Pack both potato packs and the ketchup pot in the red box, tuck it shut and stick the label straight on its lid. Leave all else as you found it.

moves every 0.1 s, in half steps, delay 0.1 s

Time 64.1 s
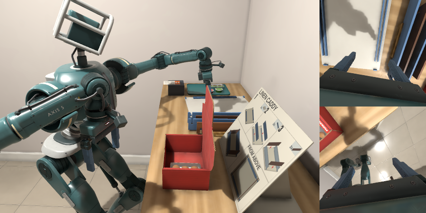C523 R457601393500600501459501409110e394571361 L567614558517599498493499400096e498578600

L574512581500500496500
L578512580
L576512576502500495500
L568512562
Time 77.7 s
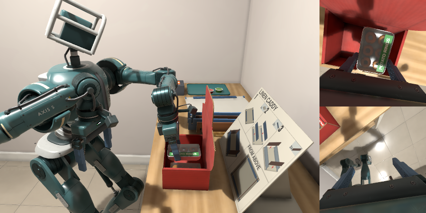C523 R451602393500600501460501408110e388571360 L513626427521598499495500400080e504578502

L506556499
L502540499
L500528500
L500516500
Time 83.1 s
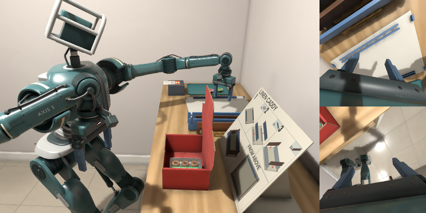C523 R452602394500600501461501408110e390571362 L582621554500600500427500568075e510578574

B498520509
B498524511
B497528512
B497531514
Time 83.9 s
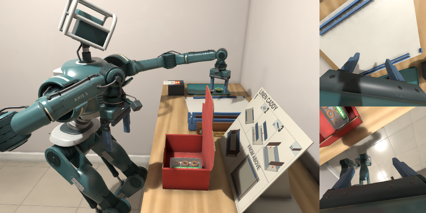C523 R466602421500600501468501405110e407571385 L583622590500600500422500562075e510578606

B496537516
B497536516
B497535516
B497532515
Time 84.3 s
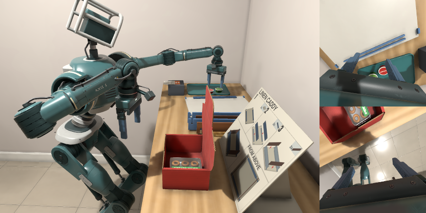C523 R474602439500600501472501404110e417571400 L583622614500600500419500558075e510578626

B497529513
B498526511
B498522509
B498517508
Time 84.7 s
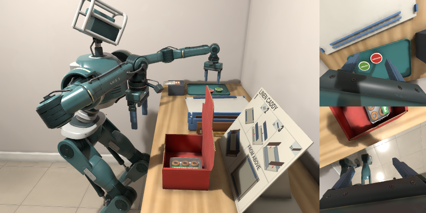C523 R479601454500600501476501403110e424571412 L582622632500600500417500555075e508578641

B499512506
B500507504
hold
hold
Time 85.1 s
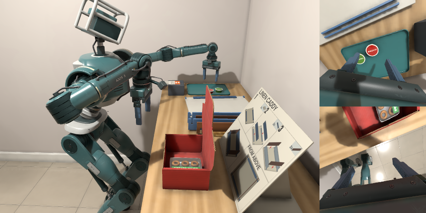C523 R482601459500600501477501403110e426571415 L582622639500600500416500554075e508578645

hold
hold
hold
L503532501
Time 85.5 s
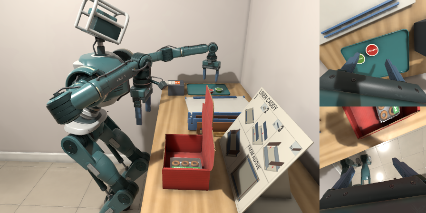C523 R481602459500600501477501403110e426571415 L582622639500600500416500554075e508578645

L505566502
L505582502
L504576500500502500500
L502564499
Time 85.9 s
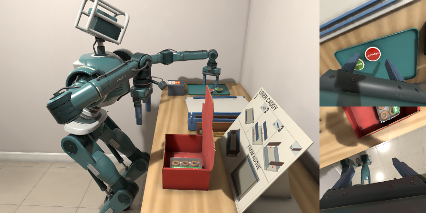C523 R481602459500600501477501403110e426571415 L583637639500600500416500554075e508584645

L500550500
L500528500
hold
hold
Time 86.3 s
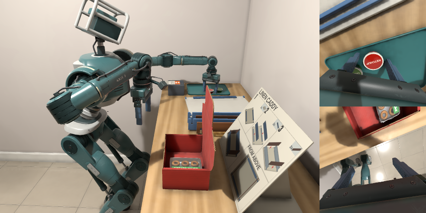C523 R481602459500600501477501403110e426571415 L583644639500600500416500554075e508587644

L500500500500500500472
hold
hold
hold
hold
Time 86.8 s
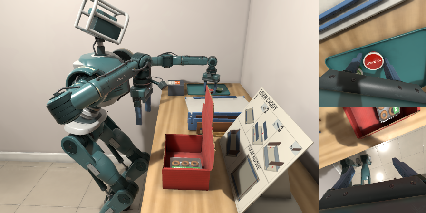C523 R481602459500600501477501403110e426571415 L583644639500600500416500554052e508587644

hold
hold
L500500500500500500494
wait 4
L500470500
L498440496
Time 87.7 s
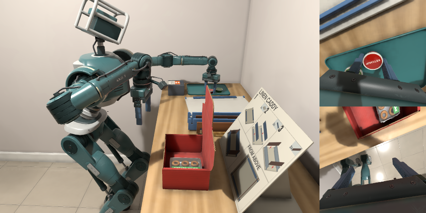C523 R482602459500600501477501403110e426571415 L583642639500600500416500555051e508587645

L492426477500496500500
L484434452500492500500e495472513
L475448426500484500500e490474511
L468462409500478500500
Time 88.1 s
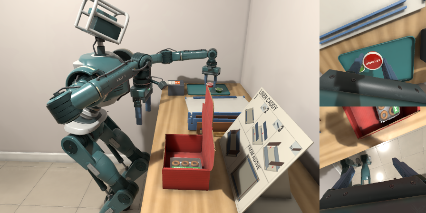C523 R481601459500600501477501403110e426571415 L579628630500600500413500549051e507581647

L464472400500474500500
L464478396499472498500
L464482396497472499500
L464484396498472501500
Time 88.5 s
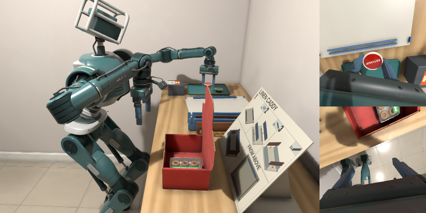C523 R481602459500600501477501403110e426571415 L571622608501600500405501531051e507580646

L465486398498472501500
L464486396499474498500e517492469
L462488397500474500500e520488461
L462488397500472500500
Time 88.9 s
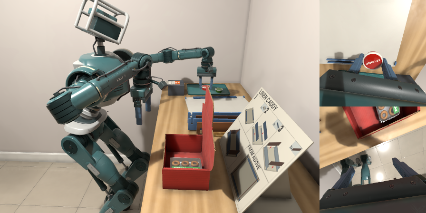C523 R481602459500600501477501403110e426571415 L563619586500600501401500511051e512579638

L465488398497472499500
L465488398497472499500
L464490396498472501500
L464492396500472500500e519488433
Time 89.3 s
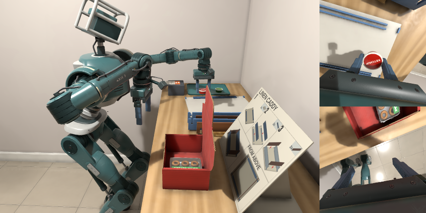C523 R481601459500600501477501403110e426571415 L555617564500600500400500491051e516578626

L465492398499472498500
L462490397499472498500
L462492397497474499500
L465494399497478499500
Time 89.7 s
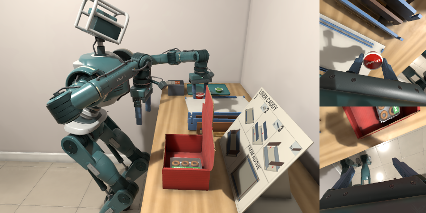C523 R481602459500600501477501403110e426571415 L547615542500600500404500471051e519576610

L470498415499486498500
L475502432499492498500e499490442
L486502462
hold
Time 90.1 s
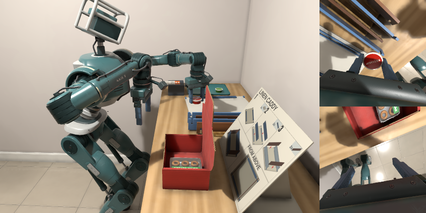C523 R481602459500600501477501403110e426571415 L541615528500600500407500464051e519575598

hold
hold
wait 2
B500499500
B500497501
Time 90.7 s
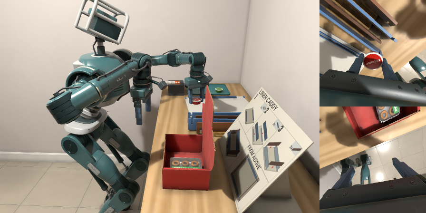C523 R481602459500600501477501403110e426571415 L542615528500600500407500464051e519575598

B499494502
B498491503
B498488503
B497485504
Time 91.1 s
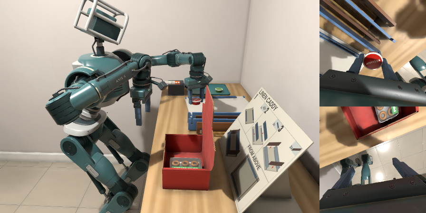C523 R481601457500600501478501402110e425571412 L541615526500600500407500463051e518575595

B497483505
B496480506
B496477507
B496474508
